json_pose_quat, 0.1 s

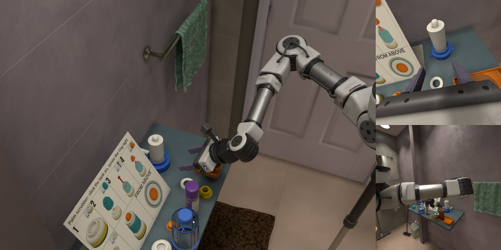R 750 76 104, 78 -9 -63, -12 -99 -1, 66. Camera 514 788 1037, 22 -66 -72, -95 -31 0
{"arm": {"position": [0.750, 0.076, 0.104], "rotation": [0.021, 0.900, -0.056, 0.432], "gripper": 0.066}}

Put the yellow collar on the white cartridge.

{"arm": {"position": [0.705, 0.099, 0.081], "rotation": [0.039, 0.899, -0.091, 0.427], "gripper": 0.050}}
